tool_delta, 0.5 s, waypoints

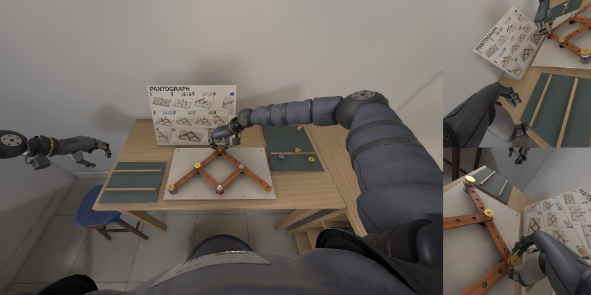R -8 569 435, 1 100 0, -97 1 26, 30, tips 15 24 125, 24 70 126, 6 69 125, -10 40 66, -21 39 59. L -475 487 311, 0 100 0, -56 0 -83, 41, tips 15 -19 124, 24 -75 125, 6 -75 125, -10 -40 65, -21 -39 59. Base. Head -9 53. Camera 638, 0 80 61, 100 0 0

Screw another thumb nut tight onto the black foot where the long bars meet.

R501499501500500417488t501507499i500494499m500496499r500500499l500500500 L500500500500500501501t500500500i500500500m500500500r500500500l500499499 B500500500
